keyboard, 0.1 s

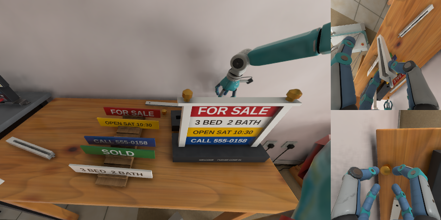R 314 361 546, 2 97 25, -73 18 -66, 38, tips 0 -26 123, 25 0 123, 0 26 123, -25 0 123. L -387 90 92, 6 98 18, -96 1 30, 17, tips 0 15 123, 75 0 122, 0 -16 124, -75 0 122. Base. Head -34 40. Camera 424, 0 65 76, 100 0 0

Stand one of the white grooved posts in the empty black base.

R> f7 w1 L> x15
